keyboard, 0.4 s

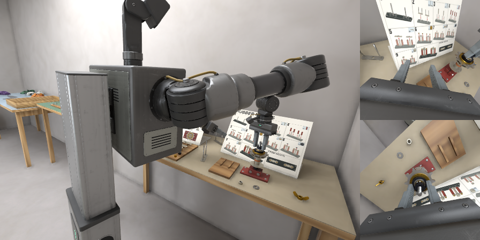R 396 329 780, 0 100 0, -54 0 84, 33. L 253 326 944, 85 49 19, 21 0 -98, 50. Base. Camera 488, 1 27 96, 100 -5 0

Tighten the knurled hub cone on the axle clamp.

R> w1 q28
